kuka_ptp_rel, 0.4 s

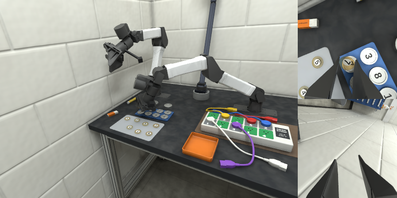R joints -6 -21 112 23 94 61, 450 -312 288, 90 -15 -40, 43 45 79, 44. L joints 54 62 37 57 70 113, 343 -249 53, -5 -51 -86, -83 50 -25, 31. Camera 1014 252 455, -77 -50 -40, -52 85 -7

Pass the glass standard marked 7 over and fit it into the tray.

R: GRIP(43.6)
L: PTP_REL {A1 0.00, A2 0.66, A3 0.00, A4 0.00, A5 -0.26, A6 0.00}
L: GRIP(29.9)
